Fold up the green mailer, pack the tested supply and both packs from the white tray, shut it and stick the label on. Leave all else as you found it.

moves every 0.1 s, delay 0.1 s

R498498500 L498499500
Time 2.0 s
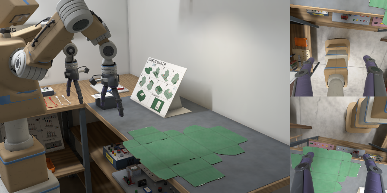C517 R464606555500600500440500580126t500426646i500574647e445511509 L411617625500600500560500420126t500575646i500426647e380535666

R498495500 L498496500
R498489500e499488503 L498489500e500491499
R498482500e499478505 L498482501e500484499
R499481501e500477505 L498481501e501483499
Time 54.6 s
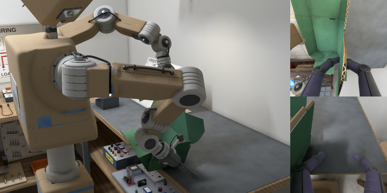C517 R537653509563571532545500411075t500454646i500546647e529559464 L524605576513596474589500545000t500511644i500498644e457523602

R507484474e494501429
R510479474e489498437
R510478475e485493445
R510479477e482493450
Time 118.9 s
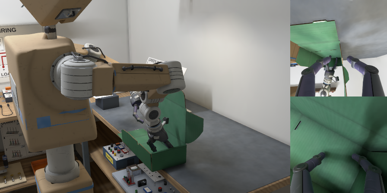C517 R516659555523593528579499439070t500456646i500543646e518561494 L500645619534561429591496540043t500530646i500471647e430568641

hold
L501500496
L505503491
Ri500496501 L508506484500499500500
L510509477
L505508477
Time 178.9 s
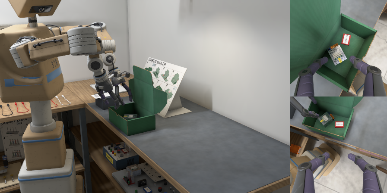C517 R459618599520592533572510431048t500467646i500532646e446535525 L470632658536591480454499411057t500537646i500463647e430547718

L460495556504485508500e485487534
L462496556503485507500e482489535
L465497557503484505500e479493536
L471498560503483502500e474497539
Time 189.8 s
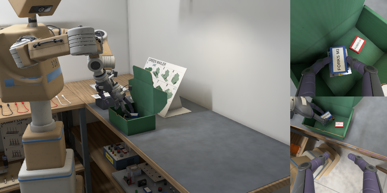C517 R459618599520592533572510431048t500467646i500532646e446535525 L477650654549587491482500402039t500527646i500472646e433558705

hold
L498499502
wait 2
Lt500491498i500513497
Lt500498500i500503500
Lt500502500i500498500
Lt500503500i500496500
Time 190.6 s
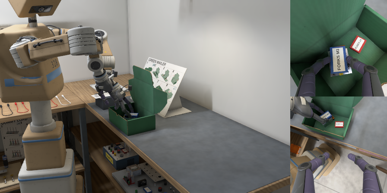C517 R459618599520592533572510431048t500467646i500532646e446535525 L477650655549587491482500402040t500528646i500472646e433558705

L499499501t500506500i500494500
Lt500506500i500495500
Lt500504500i500497500
Lt500501500i500499500
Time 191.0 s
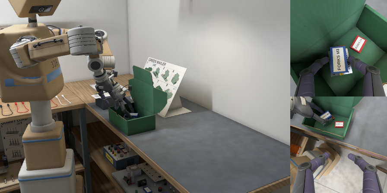C517 R459618599520592533572510431048t500467646i500532646e446535525 L477651655549587491482500402052t500535646i500466646e433558705

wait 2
L499497501
L499493501
L498486501
L498477502
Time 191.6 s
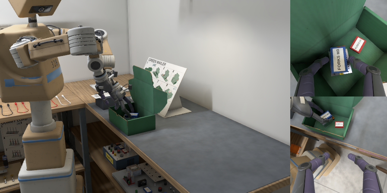C517 R459618599520592533572510431048t500467646i500532646e446535525 L477649655549587491482500402052t500535646i500466646e433557706

L495470504500501500500
L489467511500503501500
L482466520499505503500
L474469530499508505500
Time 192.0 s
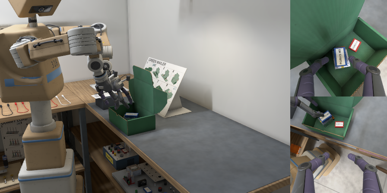C517 R459618599520592534572510431048t500467646i500532646e446535525 L474636658548587489479499402052t500535646i500466646e432548710

L466472538499510506500
L462475542498511506500
L461476543498512507500
L465480538499511507500
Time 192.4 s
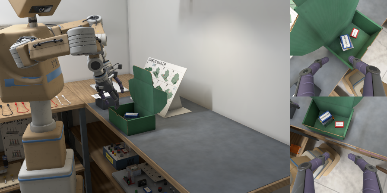C517 R459618599520592533572510431048t500467646i500532646e446535525 L459625674539590480465495406052t500534646i500466646e423538732

L471483531499509506500
L479488521499506504500
L487493513500504503500
hold
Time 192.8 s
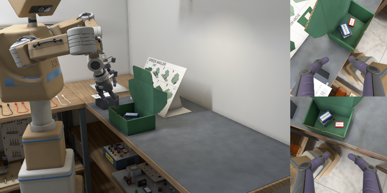C517 R459618599520592533572510431048t500467646i500532646e446535525 L448618685531592475455491411052t500534646i500466646e410535749

hold
hold
hold
hold
hold
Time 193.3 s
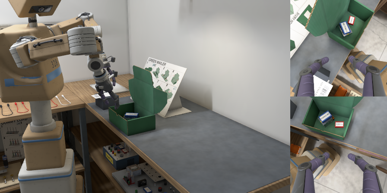C517 R459618599520592533572510431048t500467646i500532646e446535525 L448618686530592475454491412052t500534646i500466646e408535751

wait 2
B501499502
B503494512
L499499499 B507486527
B512478543
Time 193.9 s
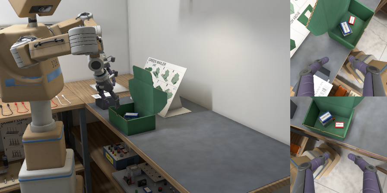C517 R460618600519592534573509432048t500467646i500532646e448535526 L447618687530592475456491411052t500534646i500466646e407535750

L500498497500500500500 B516472555
B518468564
B519468565
B518469562
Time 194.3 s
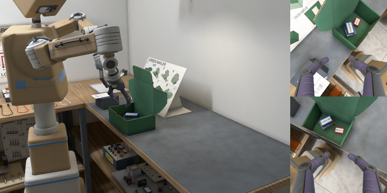C517 R472618605514592536582510444048t500467646i500532646e471535530 L446618688533592480470490405052t500534646i500466646e396535745

B515473553
L498499500 B512479541
B507487525
hold
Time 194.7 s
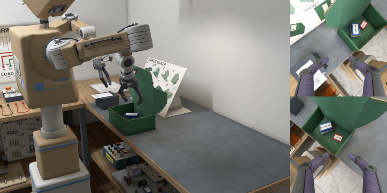C517 R484618612507592538591510459048t500467646i500532646e497535539 L444618690536592486487491401052t500534646i500466646e384535738

hold
hold
hold
hold
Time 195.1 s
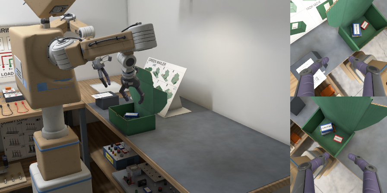C517 R483618613507592538591509460048t500467646i500532646e497535539 L443618690537592486487490401052t500534646i500466646e384535737

R501498500500503501500t500509500i500491500 L503497499500501500500t500490500i500509500
R503496501500507503500t500512500i500488500 L507493498499502501500t500488500i500512500
R508494503501512507500t500505500i500495500 L515488497499504502500t500488500i500512500
R512492504501519510500t500507498i500488497 L523484496498506502500t500496499i500505499
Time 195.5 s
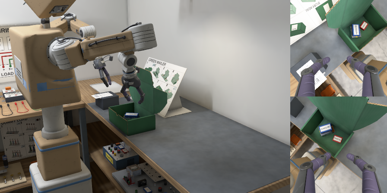C517 R485617613507592538589511455036t500474646i500527646e497535539 L445617690536592485486490402039t500527646i500472646e385534737

R516491504501524513500t500502500i500497500 L531479494498508503500t500487495i500518494
R517490505501526514500t500510497i500486496 L535476494497509503500t500496499i500505499
R517489505501527514500t500519493i500475489 L537478495497509503500t500488496i500516495
R517489506500528514500t500504499i500494499 L537481498497509503500t500506502i500494503
